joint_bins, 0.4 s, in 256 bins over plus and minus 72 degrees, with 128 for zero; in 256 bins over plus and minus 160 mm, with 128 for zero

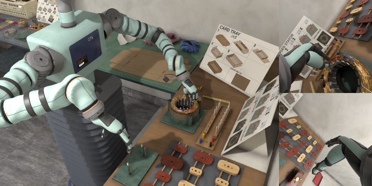R joints 51 88 -35 120 98 -86 74, 457 -324 1166, 0 0 -100, 100 0 0, 81, tips 13 -10 103, 18 89 104, 3 90 105. L joints 31 55 -43 109 52 -66 59, 484 219 930, 7 -2 -100, -96 27 -7, 1, tips 13 -28 105, 14 -47 106, 6 -37 59. Torso joints 344. Base. Camera 835 -728 1765, -45 65 -61, 85 52 -7

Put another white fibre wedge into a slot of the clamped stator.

128 128 128 128 128 128 128 255 128 128 128 128 128 128 128 128 128 134 129 129 118 136 132 120 22 128 128 128 128 126 128 128 128 130 128 128 128 128
